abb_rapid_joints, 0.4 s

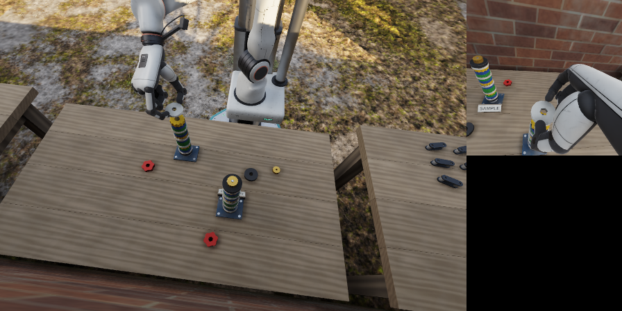R joints 55 -10 109 22 75 -59, 457 -249 288, 17 39 -90, 93 -38 1, 29, tips 23 32 157, 24 102 157, 9 64 89, -15 61 79, -31 60 72. Torso joints 357. Base. Camera 922 -24 853, -49 -2 -87, -11 99 4
MoveAbsJ [54.9,-10.0,109.3,22.0,75.5,-59.0], vmax, fine, tool0;
g_MoveTo 29.5;
Set_thumb [22.9,32.0,157.4];
Set_index [23.5,101.5,157.3];
Set_middle [9.1,64.1,88.5];
Set_ring [-14.7,60.9,79.0];
Set_little [-31.4,59.6,71.8];
Set_torso [357.5];
Set_base [0.0,0.0,0.0];

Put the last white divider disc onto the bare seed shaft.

MoveAbsJ [54.7,-10.7,111.5,23.1,72.7,-57.8], vmax, fine, tool0;
g_MoveTo 14.4;
Set_thumb [23.7,42.1,154.3];
Set_index [24.6,93.4,154.7];
Set_middle [9.2,64.1,88.4];
Set_ring [-15.0,61.4,78.7];
Set_little [-30.7,59.5,71.8];
Set_base [0.1,0.1,0.0];
